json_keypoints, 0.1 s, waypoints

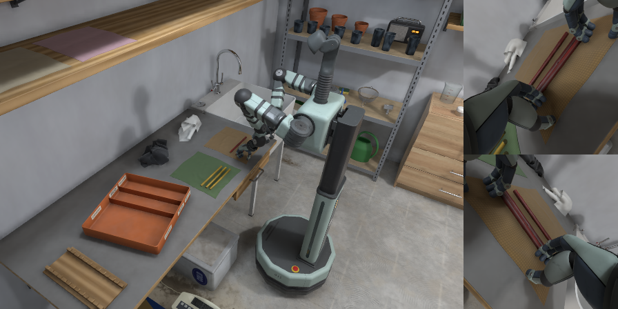R 388 -76 864, 4 2 -100, 99 12 5, 29, tips 13 19 104, 17 60 106, 3 61 106, -10 60 102. L 386 87 863, 1 -2 -100, -99 13 -2, 29, tips 12 -19 105, 18 -60 105, 4 -60 105, -11 -60 102. Base. Camera -305 1377 2039, 41 -67 -62, -84 -54 3
{"right": {"points": [382.8, -77.5, 983.6, 363.9, -78.6, 862.6, 412.1, -72.6, 864.8], "thumb": [12.6, 19.0, 104.3], "index": [17.3, 59.9, 105.5], "middle": [2.8, 60.5, 105.5], "ring": [-10.3, 60.4, 102.0]}, "left": {"points": [384.9, 89.5, 983.2, 362.1, 90.1, 862.9, 410.6, 83.5, 863.6], "thumb": [12.0, -18.6, 104.8], "index": [17.6, -59.7, 105.0], "middle": [3.6, -60.5, 104.9], "ring": [-10.7, -60.3, 102.3]}, "base": [0.0, 0.0, 0.000]}

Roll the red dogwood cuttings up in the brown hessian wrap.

{"right": {"points": [380.9, -79.1, 980.0, 360.8, -78.5, 859.2, 409.1, -73.1, 861.0], "thumb": [12.4, 19.3, 104.4], "index": [17.3, 59.5, 105.3], "middle": [2.5, 62.4, 106.2], "ring": [-10.3, 59.1, 101.9]}, "left": {"points": [385.3, 91.1, 979.7, 362.2, 90.5, 859.4, 410.6, 84.1, 860.1], "thumb": [14.9, -17.7, 104.8], "index": [17.5, -58.7, 105.0], "middle": [3.9, -60.2, 105.2], "ring": [-10.2, -59.4, 102.3]}, "base": [-0.3, 0.6, 0.000]}
